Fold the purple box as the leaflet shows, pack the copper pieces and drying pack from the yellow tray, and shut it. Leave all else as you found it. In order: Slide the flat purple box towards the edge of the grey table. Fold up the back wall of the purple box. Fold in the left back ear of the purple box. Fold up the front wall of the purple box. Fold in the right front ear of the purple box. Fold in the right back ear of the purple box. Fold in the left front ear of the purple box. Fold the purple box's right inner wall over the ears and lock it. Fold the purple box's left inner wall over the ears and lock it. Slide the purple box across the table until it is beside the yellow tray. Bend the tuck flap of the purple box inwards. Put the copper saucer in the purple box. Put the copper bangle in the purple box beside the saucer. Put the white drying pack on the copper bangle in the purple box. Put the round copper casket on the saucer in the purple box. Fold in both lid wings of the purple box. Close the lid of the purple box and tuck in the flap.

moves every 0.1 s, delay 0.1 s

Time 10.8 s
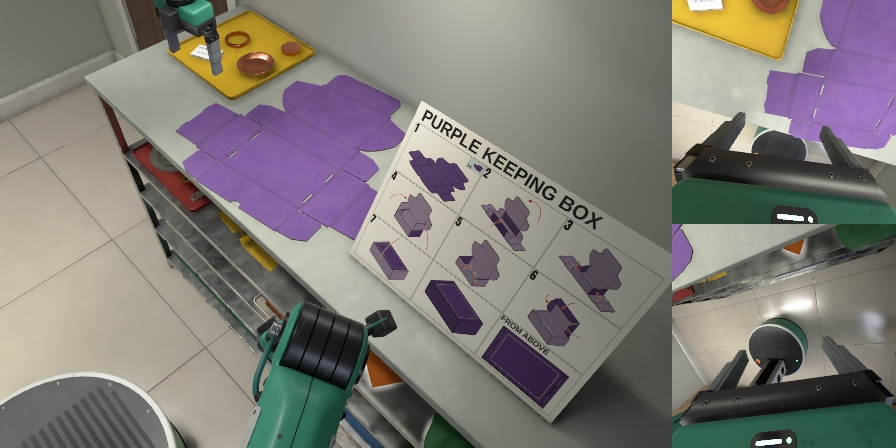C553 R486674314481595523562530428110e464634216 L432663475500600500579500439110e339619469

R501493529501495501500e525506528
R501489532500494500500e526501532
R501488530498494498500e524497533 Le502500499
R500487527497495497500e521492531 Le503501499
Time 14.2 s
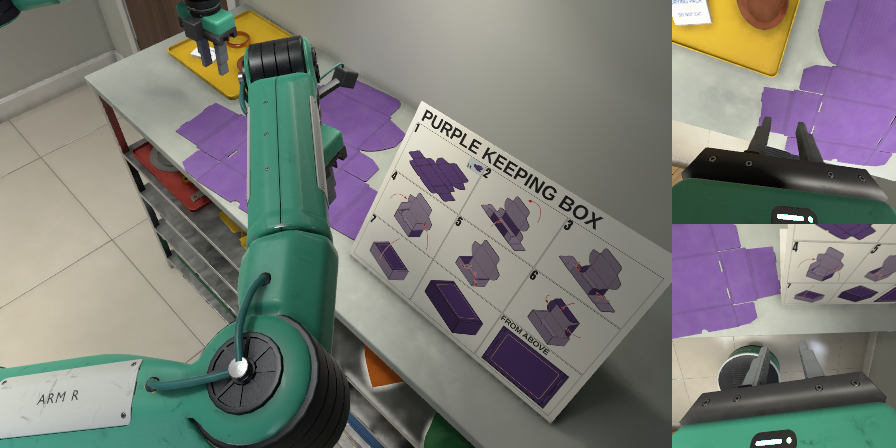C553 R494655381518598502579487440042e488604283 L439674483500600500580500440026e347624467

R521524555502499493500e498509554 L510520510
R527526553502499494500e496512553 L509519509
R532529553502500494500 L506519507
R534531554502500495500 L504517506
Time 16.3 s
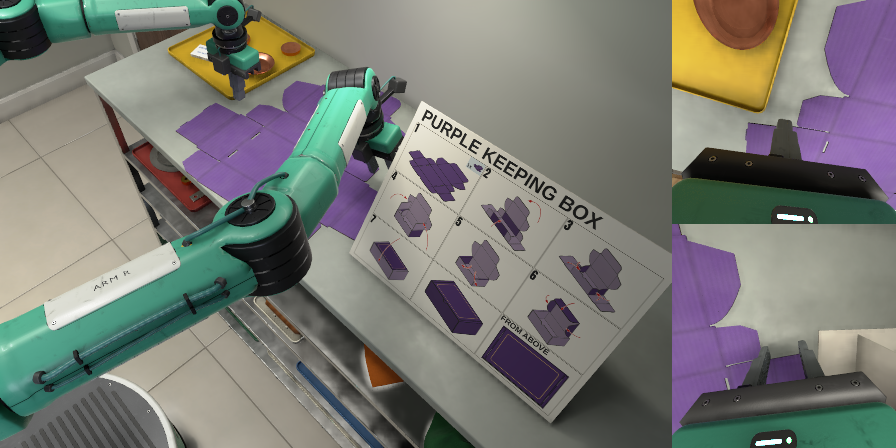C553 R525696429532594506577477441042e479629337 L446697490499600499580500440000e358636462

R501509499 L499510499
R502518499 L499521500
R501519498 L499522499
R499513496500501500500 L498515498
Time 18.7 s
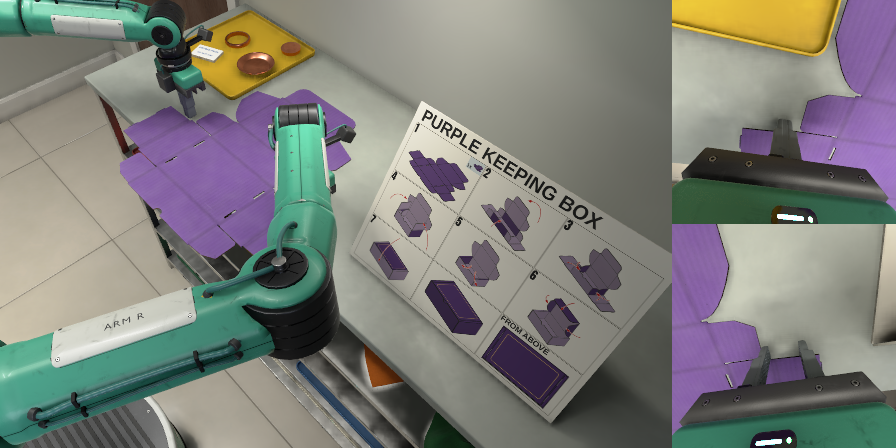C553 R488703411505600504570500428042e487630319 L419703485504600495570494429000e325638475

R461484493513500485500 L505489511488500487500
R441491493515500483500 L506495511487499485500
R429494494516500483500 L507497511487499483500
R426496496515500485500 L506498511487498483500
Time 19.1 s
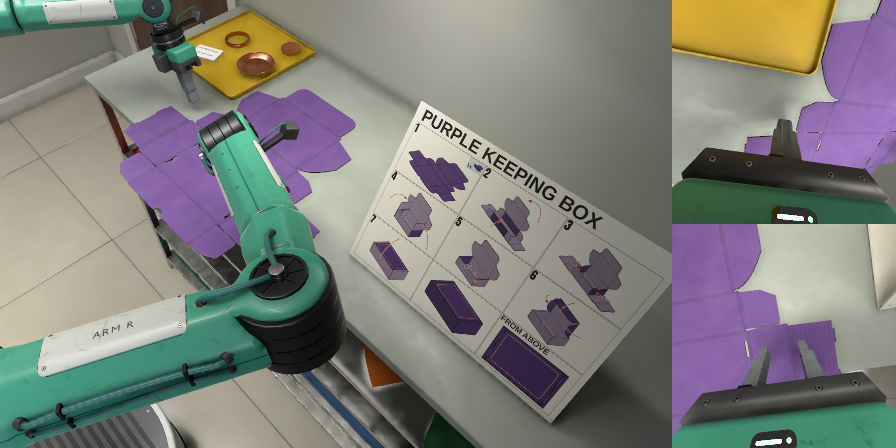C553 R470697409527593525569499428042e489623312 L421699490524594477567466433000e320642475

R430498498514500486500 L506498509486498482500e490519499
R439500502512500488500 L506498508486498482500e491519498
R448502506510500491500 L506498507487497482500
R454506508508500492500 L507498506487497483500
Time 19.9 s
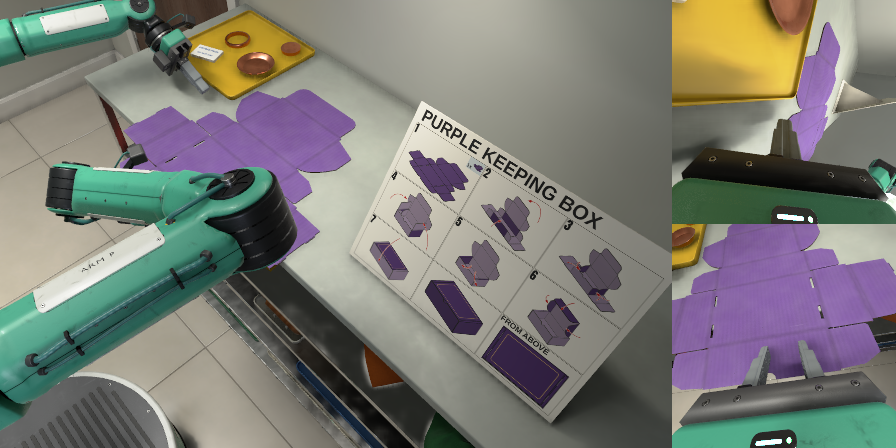C553 R426701412551571549569500428042e474627344 L426699497565557450541418460000e313660474

R501526501 L514501490491499490500
R502520501 L520501482494499494500e512511495
R501509500 L526500473497499497500e514506497
R500502499 L534498463e518505496
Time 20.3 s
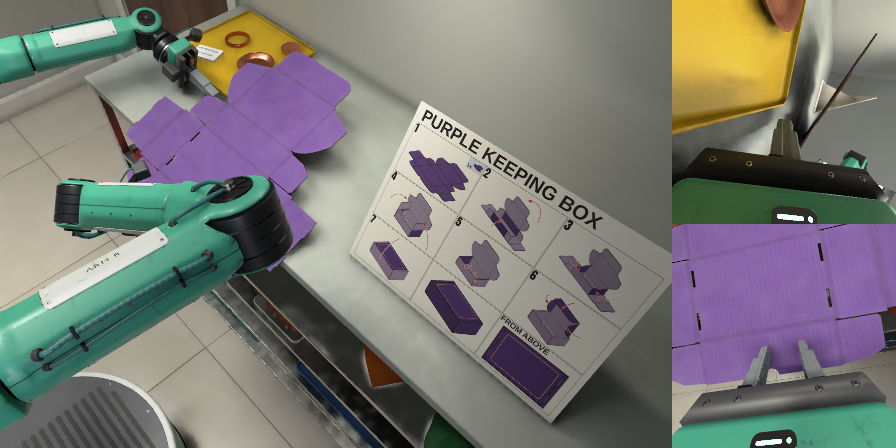C553 R426710413552570549569499428042e472633347 L434699492572543446531410470000e316667471

R500500498 L538499457e524505496
R501496499 L530499467
R501490500501500499500 L516499482
R502480502503500497500 L505498493
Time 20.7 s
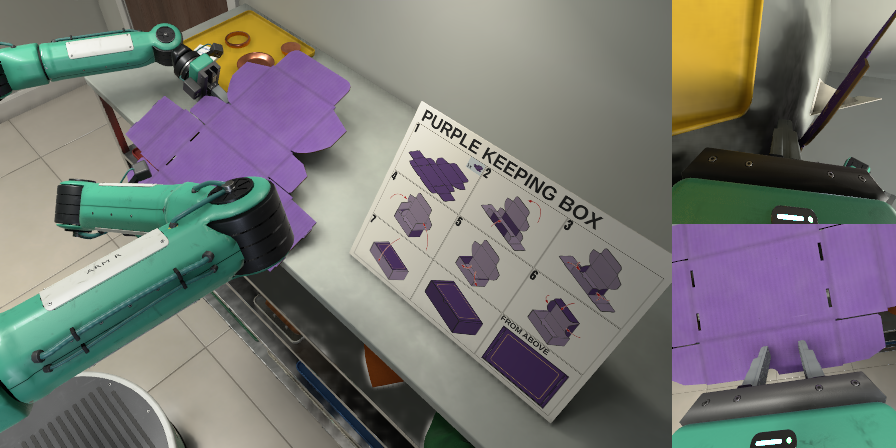C553 R426710413551571549569500428042e472633347 L447700479573542446530409470000e322668470

R506473506505500494500
R518476517509500490500
R528484529512500488500
R529494529510500490500
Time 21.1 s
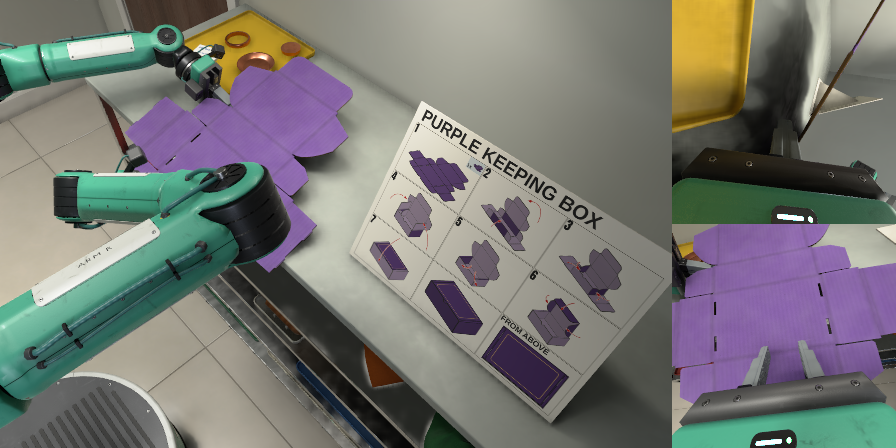C553 R431700419559559556569499428042e472627347 L448699477573542446530409470000e323668470

R523500522506500494500
R516507514
R510512509
R506512504 L501498499497501497500
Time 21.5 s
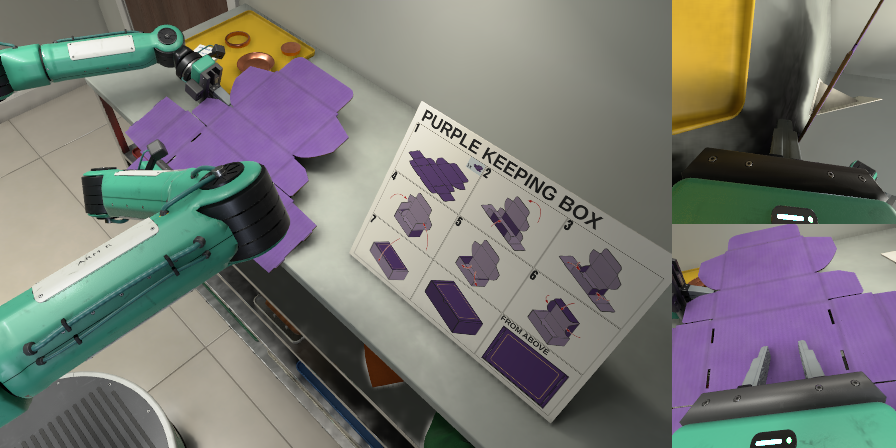C553 R440701428563550560569500428042e471628348 L448699477573542446530409470000e323668470

R504511502 L502494499493503494500
R504512501 L497483495488506491500
L490469489485510490500
L481468480488513493500e499510496
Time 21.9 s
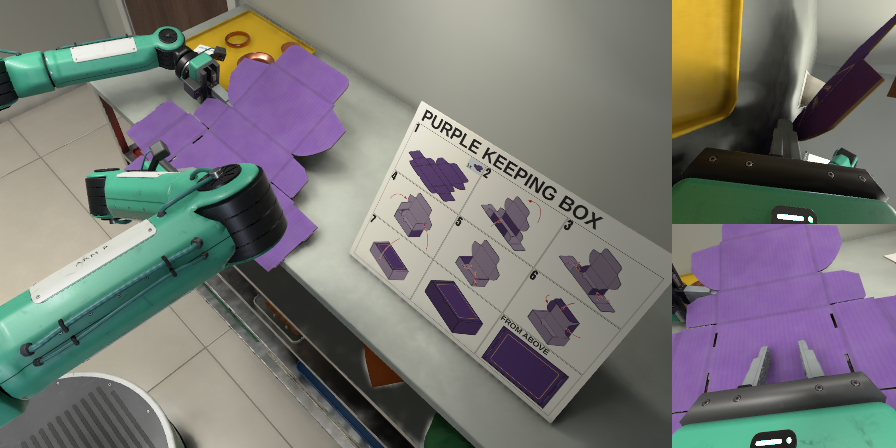C553 R441701430563548561569500428042e471629348 L447694476572527437519404481000e325672468

L475475473494514498500
L472489467502510505500
L475499464508505510500
L485507466514499513500
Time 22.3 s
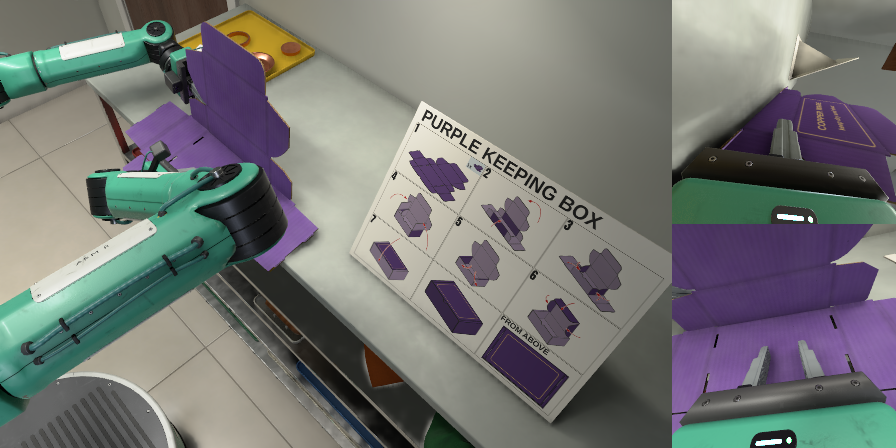C553 R441701430563548561569500428042e471629348 L438687466562522425516403484000e320673468

L495512471519495516500
R500508497 L500514477521495516500
L501515482521496516500e505469509
L500515485521497518500
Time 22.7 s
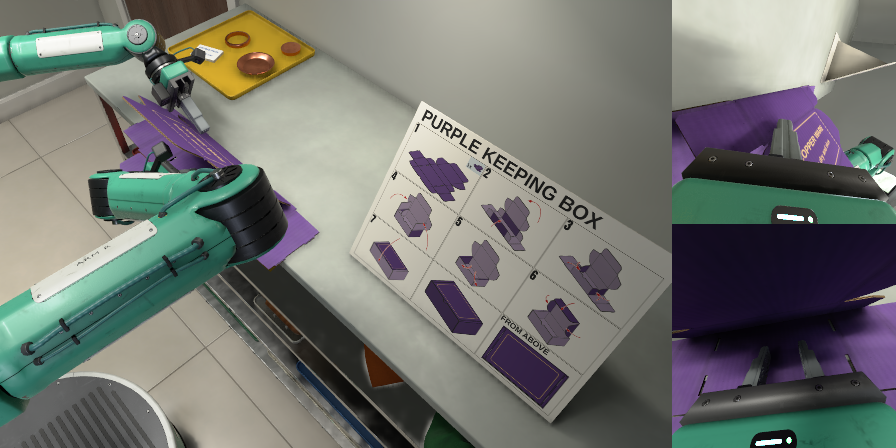C553 R442702430563548561569500428042e471629348 L434691453556557440540418460000e312665472

L498515488520499519500
L497517487516501516500
L497520487512501512500
L495524488507501509500
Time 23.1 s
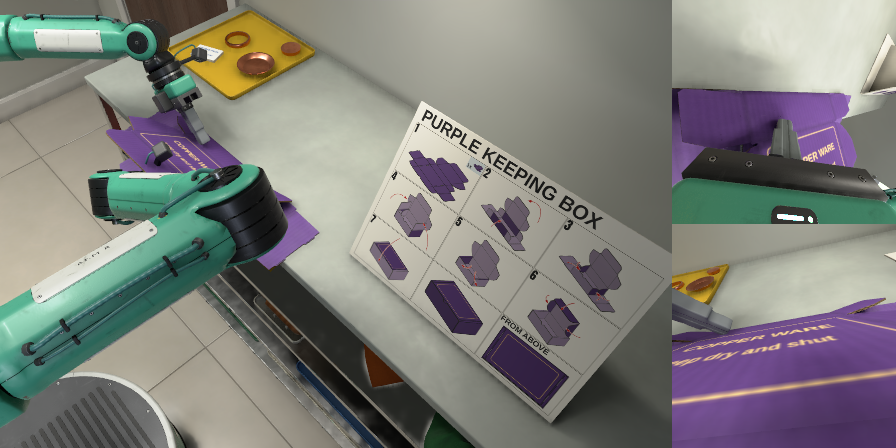C553 R442702430563548561569500428042e471630348 L434695450542581460557442442000e318652475

L493526490504501507500
L493525491502501506500
L494524491
hold
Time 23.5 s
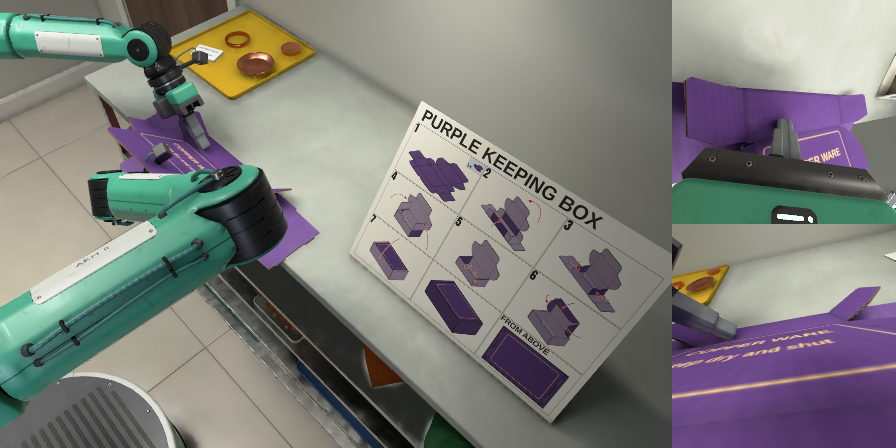C553 R442702430564548561569500428042e471630349 L434697449539586465560448439000e320650475

hold
hold
hold
hold
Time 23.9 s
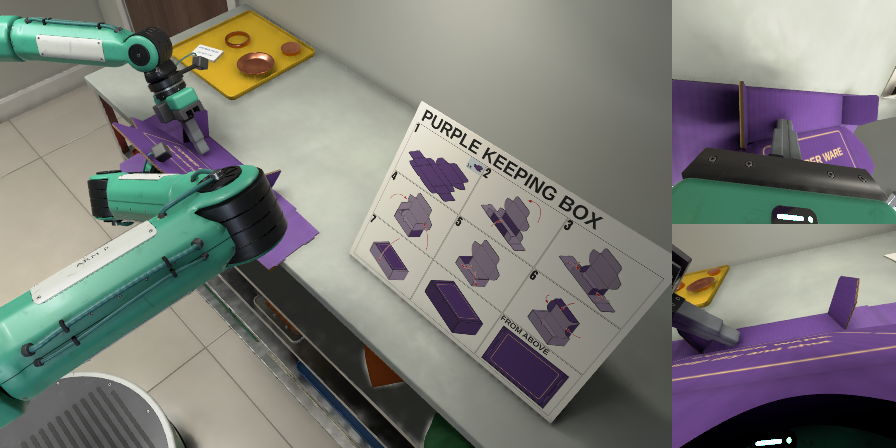C553 R441702430564547561569500428042e471630349 L433699448537586465560449438000e320651474

hold
hold
hold
L499500497491501495500
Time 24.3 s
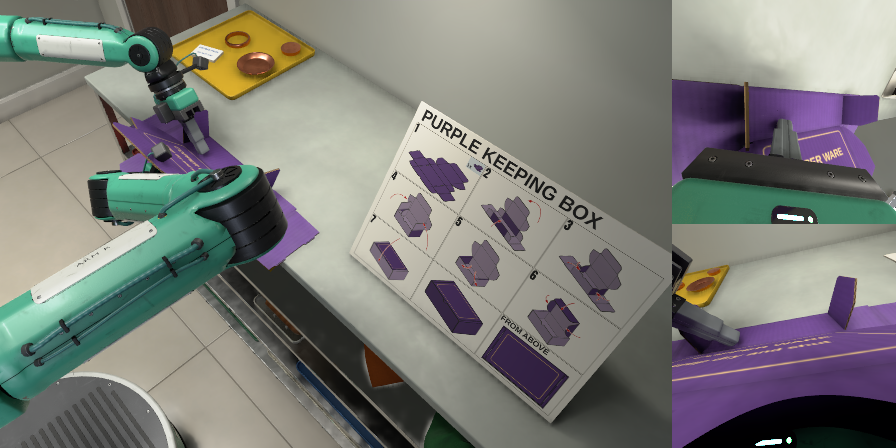C553 R441702430564547561569500428042e471630349 L433699448537586465560449438000e321651474

L500489501483501488500
L500483506480501484500e479522498
L500483512481502484500e483523496
L499487522481504486500e493523495
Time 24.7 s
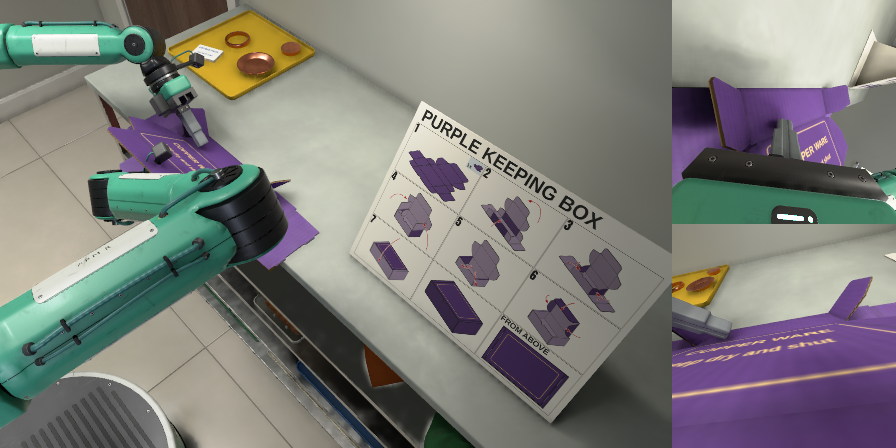C553 R442702430563548561569500428042e471630348 L433694450550568447548427452000e314657474

L498494530482506489500
L497501537487507494500
L497507539494505498500
L501511536501499500500
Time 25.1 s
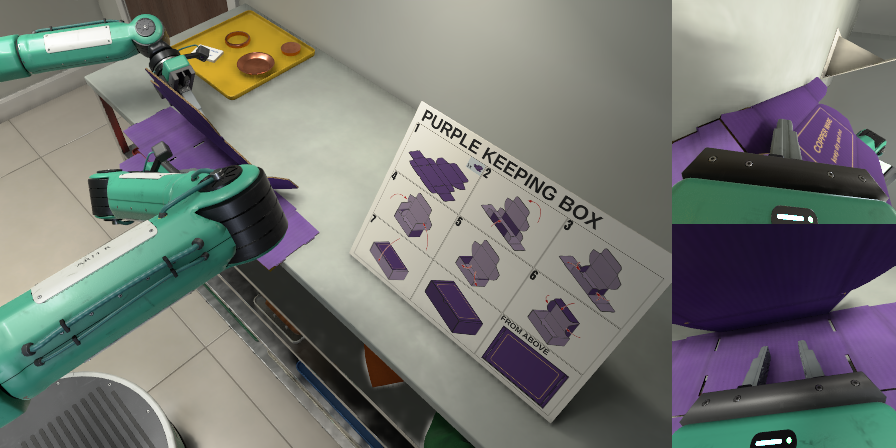C553 R442702430563548561569500428042e471630348 L432692463553548430534413466000e314665472

L504514529508494502500
L499512519511492503500
L490508510512491504500
L476504497512493504500e464486506
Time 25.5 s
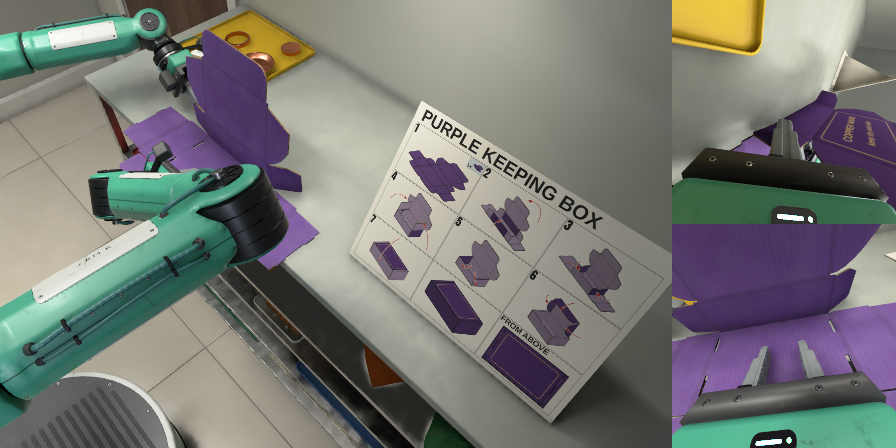C553 R442702430563548561569500428042e471629348 L431698474556557440540418460000e316665472

L466502483511494505500
L472501469512494504500
L487501461513493503500
L506500461512493502500
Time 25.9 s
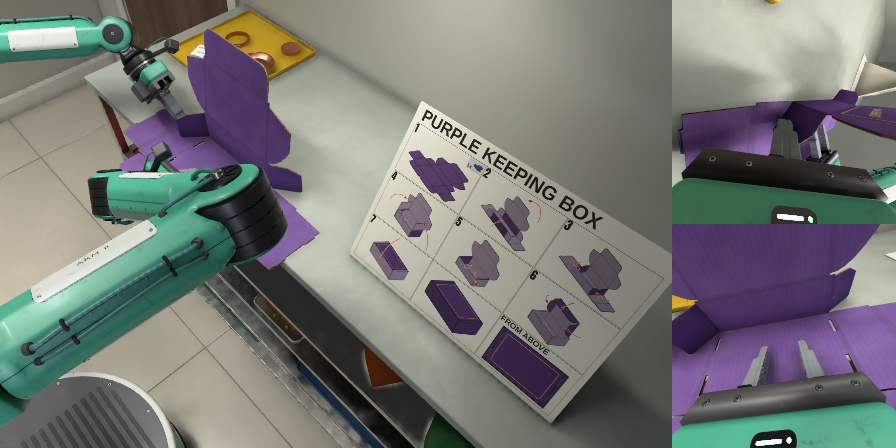C553 R441702430563548561569500428042e471630348 L420699466558570457549429450000e299658474

L519500467510493500500
L526500477508495499500
L527500486506497500500e526495502
L526500495504498500500
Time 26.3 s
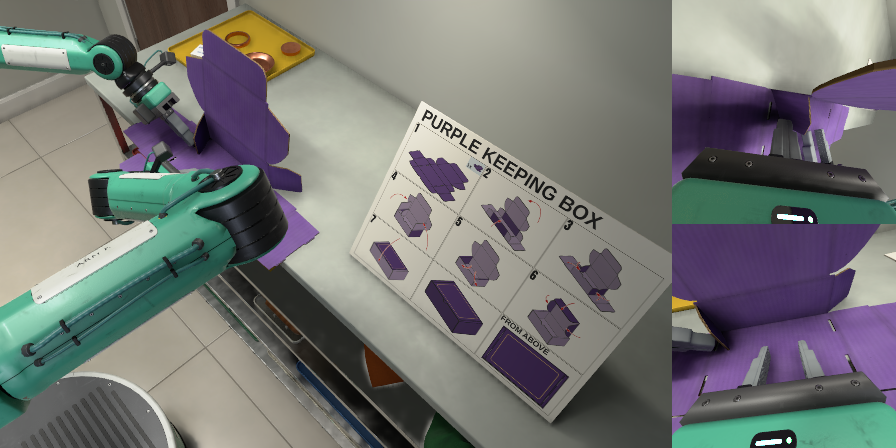C553 R442702430563548561569500428042e471630348 L428699454561575473554436445000e301655475

L523500501503498500500
L514501501
L505500498502501501500
L498500490507506505500
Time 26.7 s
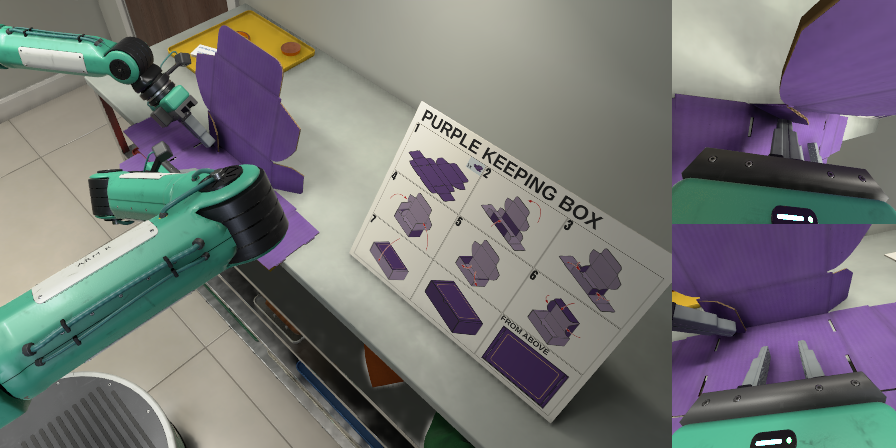C553 R442702430563548561569500428042e471630348 L436699454561576477555439444000e310654475

L496501482514512510500
L498503478518516513500
L501504480519517514500
L503507485517517513500
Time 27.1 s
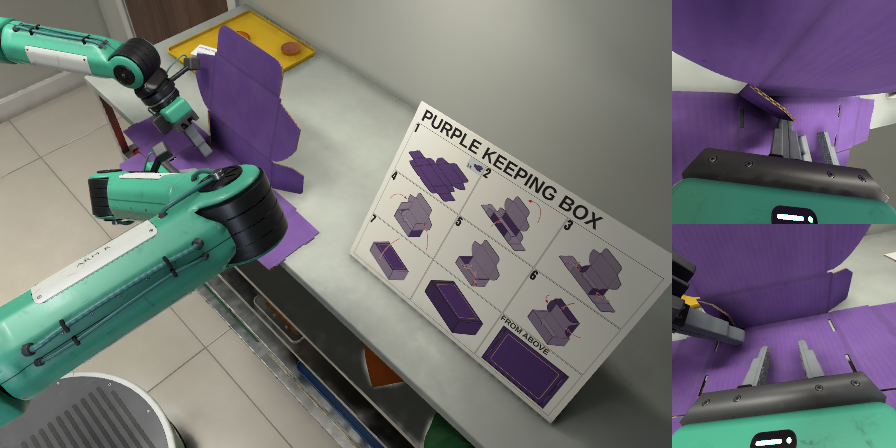C553 R442702430563548561569500428042e471630348 L435700446545588484551460423000e318650475

L504510491513514510500
L503512495508508506500
L502511498
L501508500
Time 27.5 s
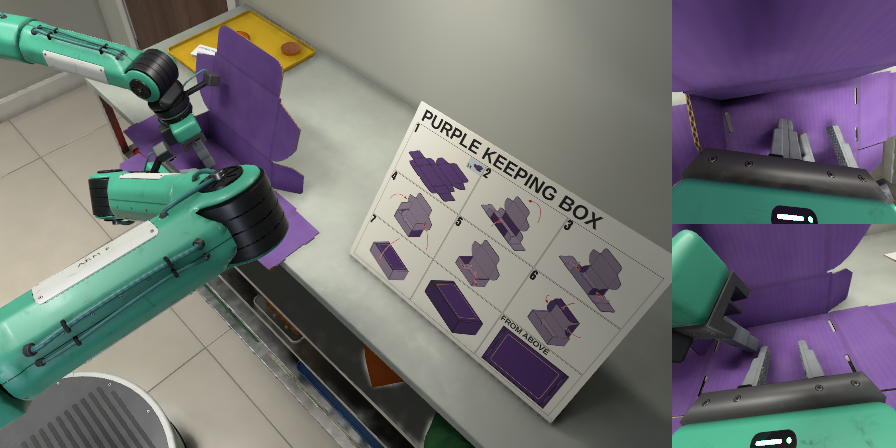C553 R442702430563548561569500428042e471630348 L436703443531595493540480411000e330646473

L501508500
L501508500499500501500
Le503501499
hold
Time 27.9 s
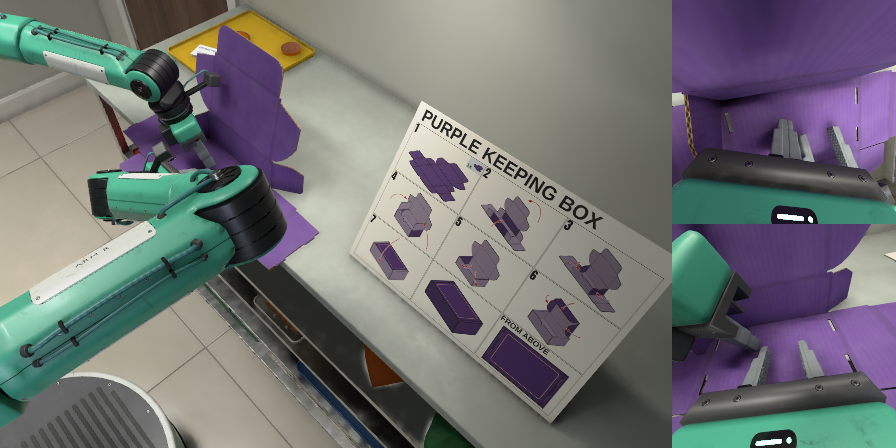C553 R441702430563548561569500428042e471630348 L436704443531595493540480411000e331646473

hold
R492499491498500501460 L502509500
R484491482498500501460 L503510500
R477489475499500501466 L504511500
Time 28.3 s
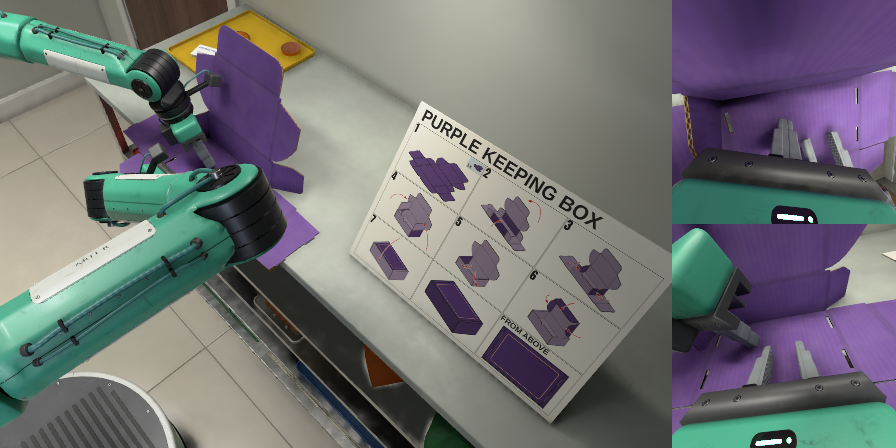C553 R439702427563549560569499428023e471629349 L436704443530595492540480411000e331645473

R473495469 L504513500
R469500463e492497510 L504513500500500499500
R467501459e481483520 L504514500
R471503462e473478525
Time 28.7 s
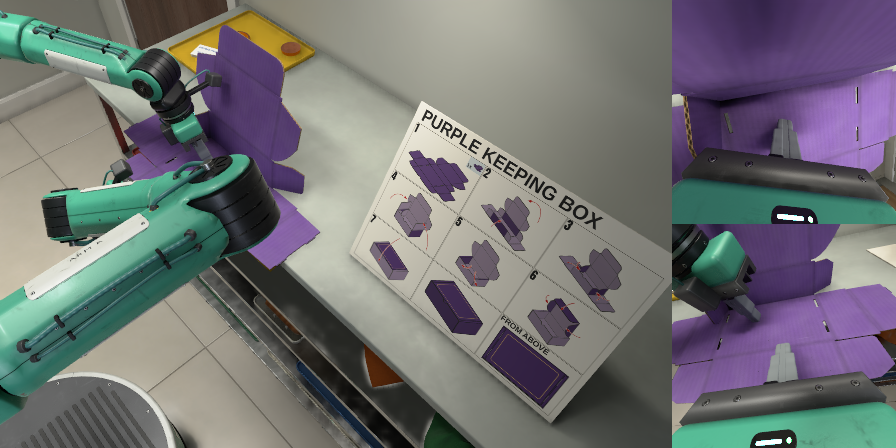C553 R427699413563550560570500428000e469628351 L436704443530595492540480411000e332646473

R476508468e473481525 L504515500
R485521477e480503520
R495531487e490519513
R508528500e498518504
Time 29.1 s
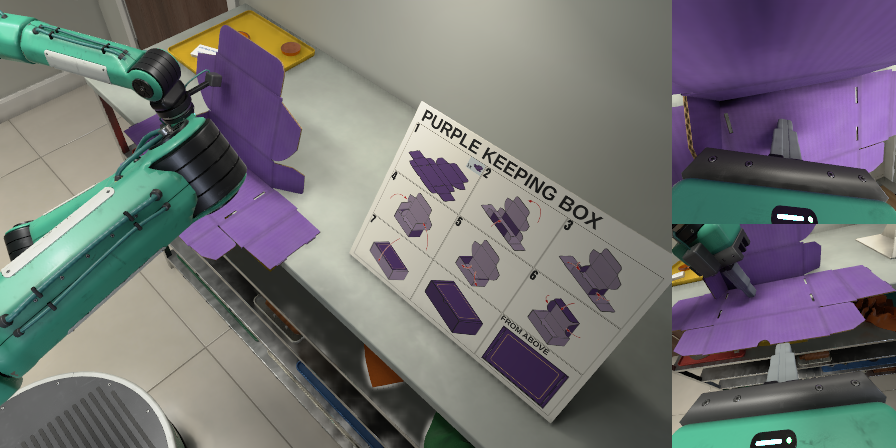C553 R417705401563549560569499428000e459622360 L437704443531595492540480411000e332646473

R516517509e504506497
R517506511
R514496510
R509483507
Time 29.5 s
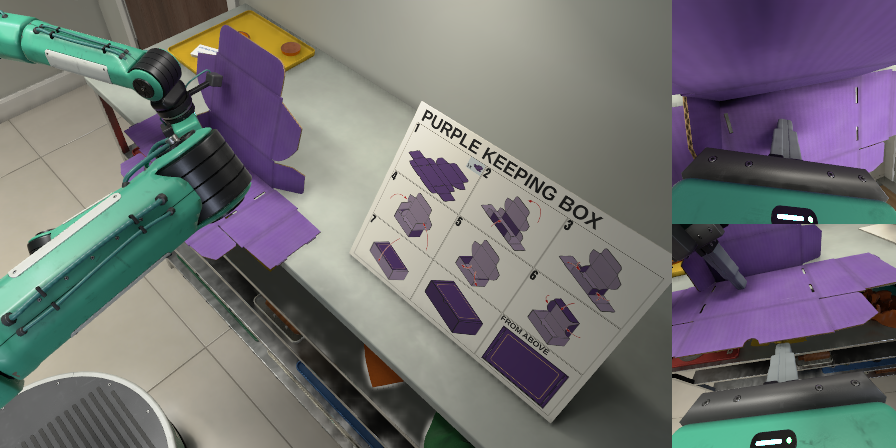C553 R423711404563549560569499428000e459626360 L437704443530595492540480411000e332646473

R504472503500500501500
R507465504498500503500
R512465508495500506500e518469472
R520470515494500512500e528479459
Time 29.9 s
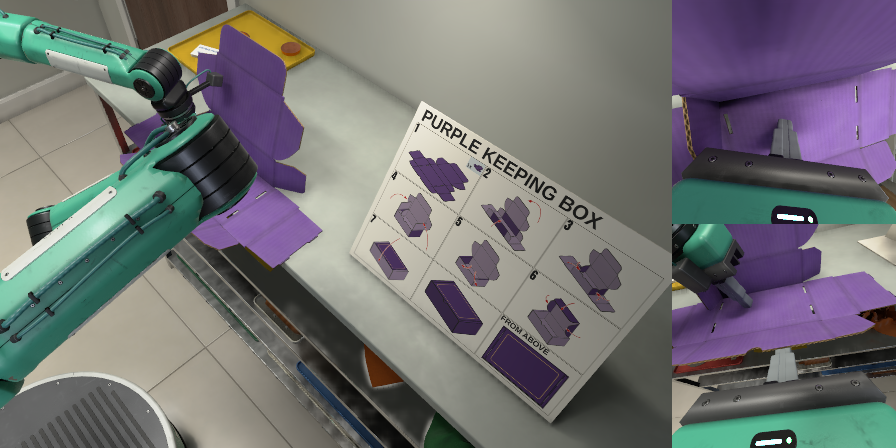C553 R426699407561553558569500428000e463616355 L437704443531595492540480411000e332646473

R526478520494500517500e532486453
R529490522494499519500
R529501523493498520500
R525509520493497520500
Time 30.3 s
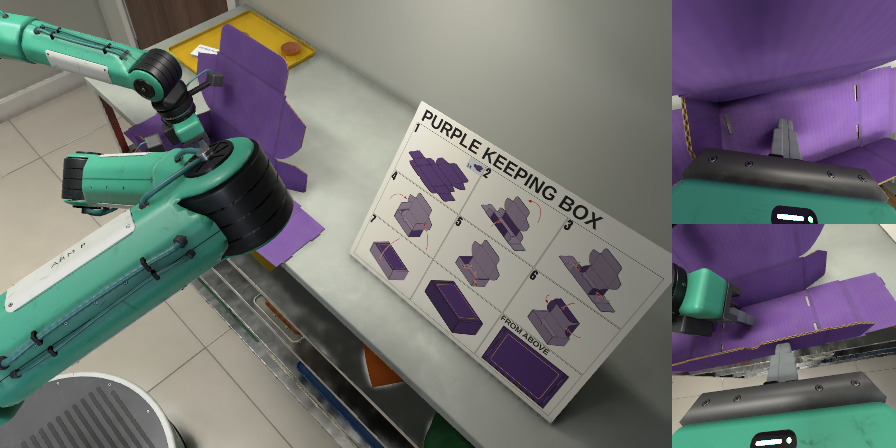C553 R434692414548570553569507428000e474609338 L437704443531595493540480411000e332646473

R520514516493497517500
R515517511494498512500
R512519508495499508500
R509521505497500504500
